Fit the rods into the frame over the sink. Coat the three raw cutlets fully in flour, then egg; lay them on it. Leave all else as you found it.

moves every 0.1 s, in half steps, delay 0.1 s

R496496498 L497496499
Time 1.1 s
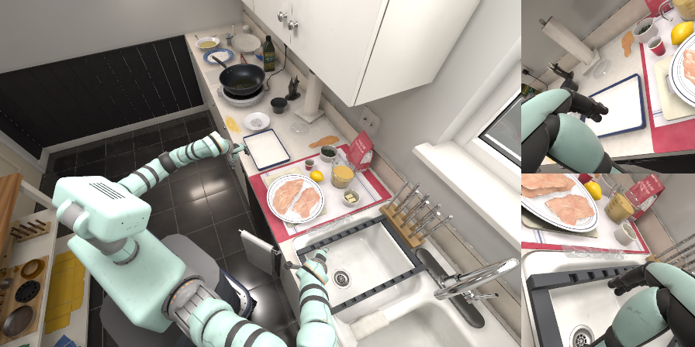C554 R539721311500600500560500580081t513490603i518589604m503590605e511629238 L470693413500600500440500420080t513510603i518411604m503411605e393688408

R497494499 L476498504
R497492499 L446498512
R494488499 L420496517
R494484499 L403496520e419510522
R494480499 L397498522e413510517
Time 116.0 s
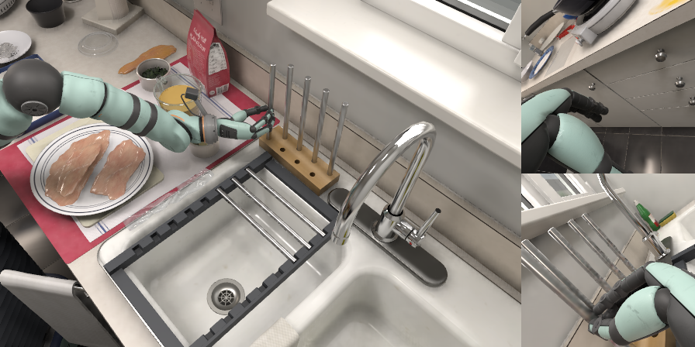C552 R508664421573500568568500427004t513530604i517545605m504547606e411618386 L207685467500600500494500400080t513510603i518411604m503411605e156665392

Ri500495498m500498499
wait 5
Rt500502499i500498499
Rt500497500i500504500m500504500
Rt500490501i500511501m500509501
Rt500489501i500513501m500511501
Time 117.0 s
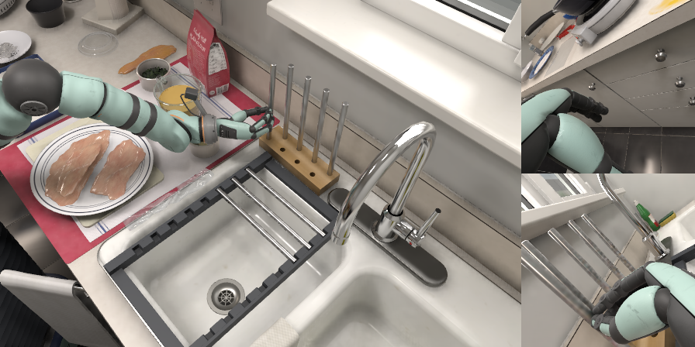C552 R508664421573500568568500427000t513533603i518544604m504547604e411618386 L206685467500600500494500400080t513510603i518411604m503411605e156665392

Rt500488501i500511501
Rt500494500
Rt500498500i500502500
hold
hold
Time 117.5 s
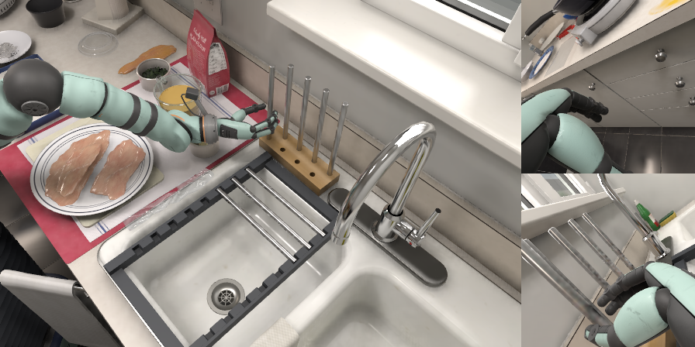C552 R508664421573500568568500427023t513521604i518557605m504557605e411619387 L207685467500600500494500400080t513510603i518411604m503411605e156665392

hold
hold
hold
R500496500
R502496500
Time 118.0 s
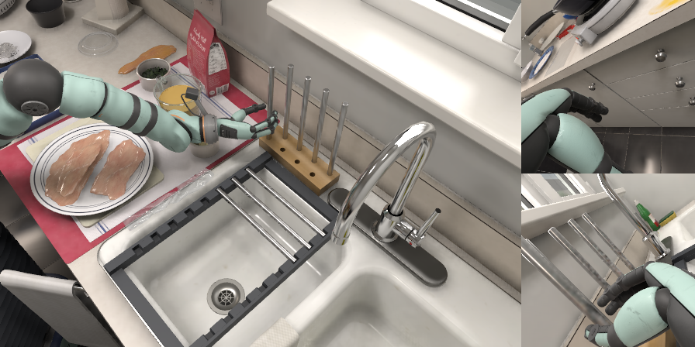C552 R508664421573500568568500427022t513522604i518557605m504557605e411618387 L207685467500600500494500400080t513510603i518411604m503411605e156665392

R502498500
hold
hold
R500496498
hold
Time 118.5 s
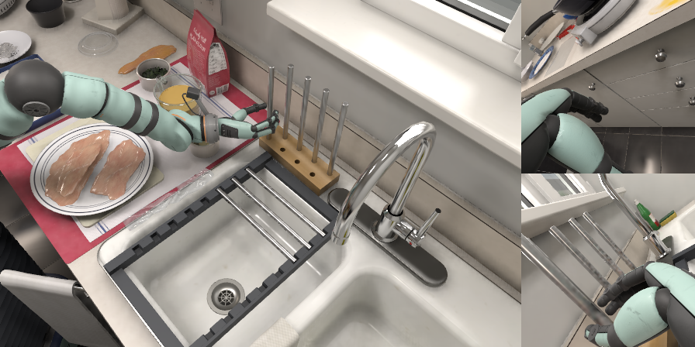C552 R509665422573500568568500427022t513522604i518557605m504557605e411619387 L207685467500600500494500400080t513510603i518411604m503411605e156665392

hold
hold
Ri500499500
Rt500505500i500495500m500495500
hold
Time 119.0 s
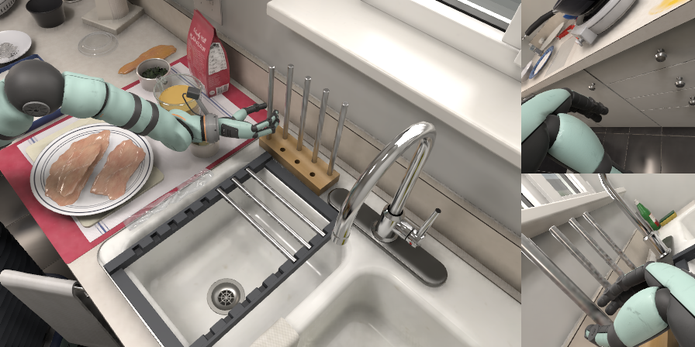C552 R509664422573500568568500427022t513522604i518556605m504557605e411619387 L207685467500600500494500400080t513510603i518411604m503411605e156665392

Ri500494500m500495500
Rt500504500i500494500m500495500
Rt500503500i500494500m500495500
Rt499504500i500494500m500495500
Rt500499500i500499500m500495500
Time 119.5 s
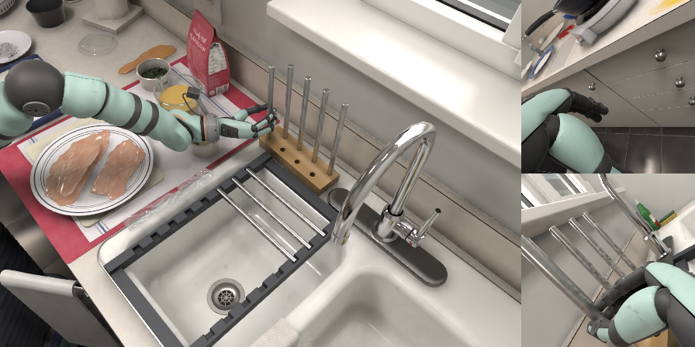C552 R509664422573500568568500427010t513527605i518549606m504549606e411619387 L207685467500600500494500400080t513510603i518411604m503411605e156665392

Rt500505498i500496498m500499499
Rt501512496i499493497m500498498
Rt502519493i499489495m500497497
Rt502517494m500496498
Rm500495498
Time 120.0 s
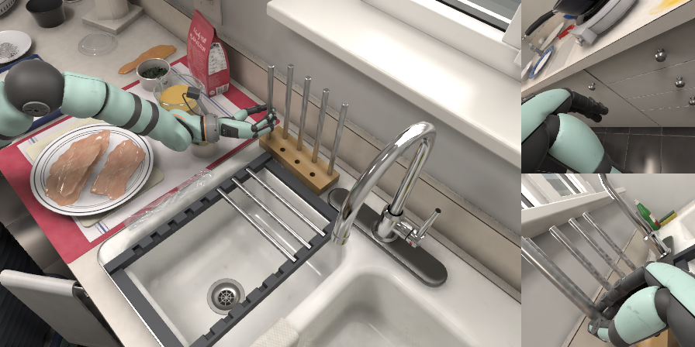C552 R509664422573500568568500427007t513528604i518547605m504548605e411619387 L207685467500600500494500400080t513510603i518411604m503411605e156665392

hold
hold
hold
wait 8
R500482498
R500466498
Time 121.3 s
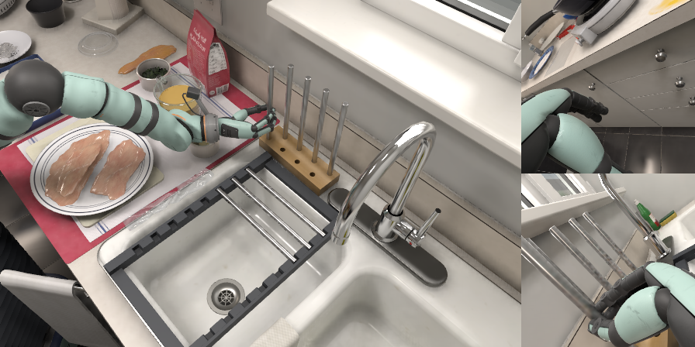C552 R509664422573500568568500427007t513528604i518547605m503548605e411619387 L207685467500600500494500400080t513510603i518411604m503411605e156665392

R498458498
R498458498
R500462498e489486494
R500468498
R500480498
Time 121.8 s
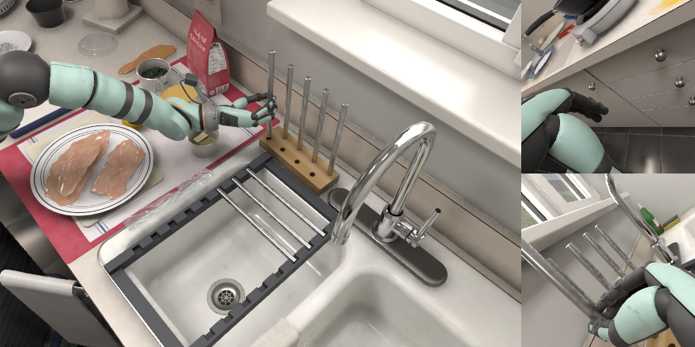C552 R509655422573500568568500427007t513528604i518547605m503548605e408614386 L206685467500600500494500400080t513510603i518411604m503411605e156665392

hold
hold
hold
R489494466
R479492435498498500500
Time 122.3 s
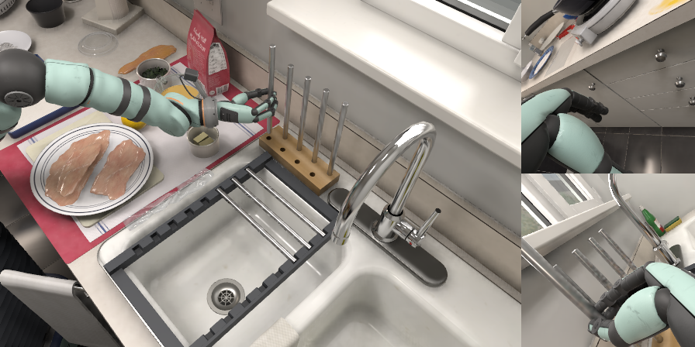C552 R509653421573500568568500427007t513528604i518547605m503548605e407613386 L207685467500600500494500400080t513510603i518411604m503411605e156665392

R474494422494496499500
R475498419485492495500
R481504428468482492500
R490508439456476493500
R493510444451474492500
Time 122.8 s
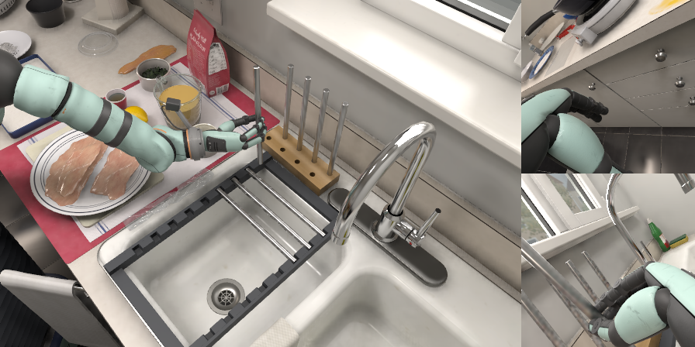C552 R502654401566511575575485436007t513528604i518547605m503548605e401608380 L206685467500600500494500400080t513510603i518411604m503411605e156665392

R493510446451472490500
R491510445451472490500
R491512445451474492500
R491514447451474492500
R491516447451472490500e519520492
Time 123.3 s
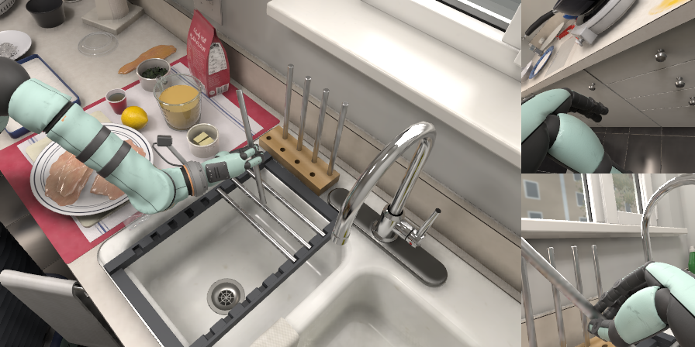C552 R499659387548543577585455472007t513528604i518547605m503548605e404610378 L207685467500600500494500400080t513510603i518411604m503411605e156665392

R491520447449472490500e521524492
R491524447451474490500
R490526449451474490500
R490528451451472492500
R492532449451472492500
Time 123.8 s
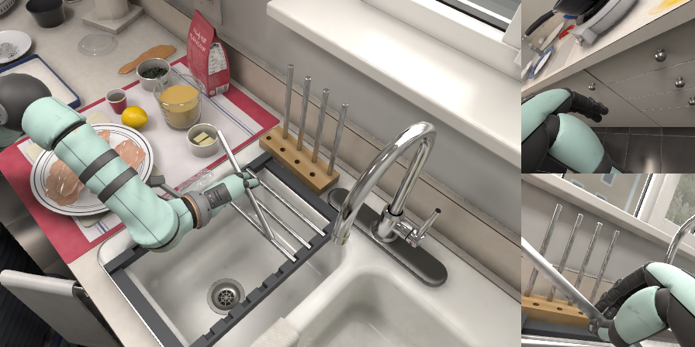C552 R496667372534573559582446520007t513528604i518547605m503548605e410617376 L207685467500600500494500400080t513510603i518411604m503411605e156665393

R490534449451474490500
R491534455455476491500
R492534461462480492500
R494534473476488495500
R497532486489494498500e516526509
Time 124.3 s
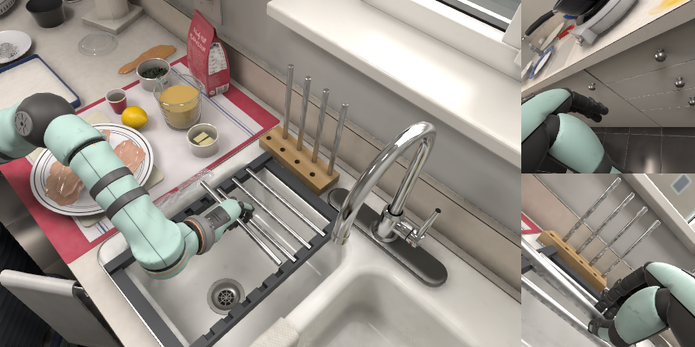C552 R494678359530590532569456558007t513528604i518547605m503548605e416627376 L207685467500600500494500400080t513510603i518411604m503411605e156665393

R497520495496498499500e513520512
R499508496
R500500498500500500500
hold
hold
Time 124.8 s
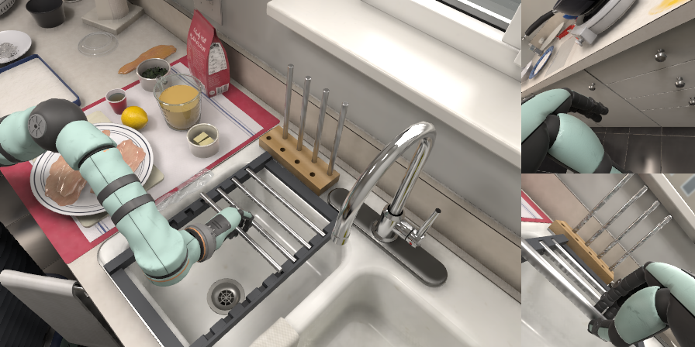C552 R494683358530591530567458561007t513528604i518547605m503548605e419631377 L207685467500600500494500400080t513510603i518411604m503411605e156665393

hold
R498506498
R498516500500500498500
R500518500e507512507
R500514498e510514508
R499514496e507512505
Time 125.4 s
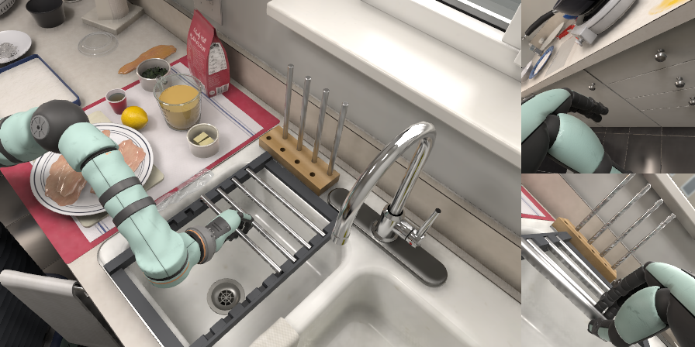C552 R494686359530591529567458561007t513528604i518547605m503548605e420633378 L207685467500600500494500400080t513510603i518411604m503411605e156665393

R499512496e505512503
R498508498e503508504
Re501504504
hold
hold
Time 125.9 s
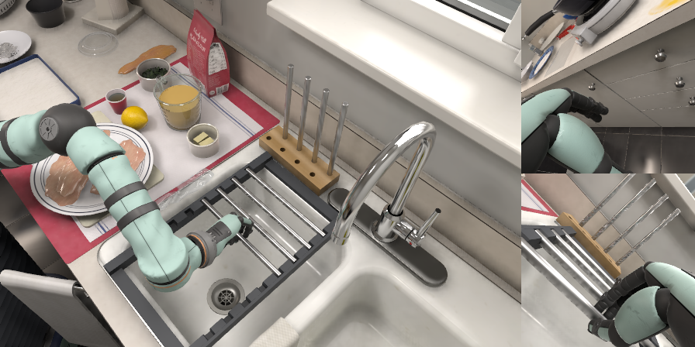C552 R494689359530591529567458561007t513528604i518547605m503548605e421635379 L207685467500600500494500400080t513510603i518411604m503411605e156665393

hold
Rt500508498i500495498m500497499
Rt500499500i500499500m500499500
Ri500501500m500501500
Rt500499500i500502500m500502500
Rt500499500i500502500m500503500
Rt500498500i500503500m500503500
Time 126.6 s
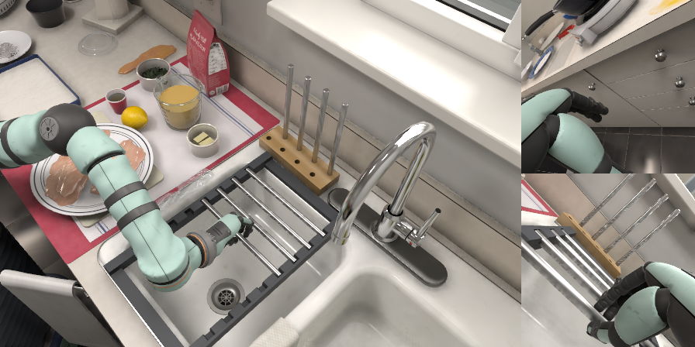C552 R494689359530591529567458561011t513526604i518549605m503550605e421636379 L207685467500600500494500400080t513510603i518411604m503411605e156665393

Rt500492500i500509500m500509500
Rt500494500
Rt500496500
hold
hold
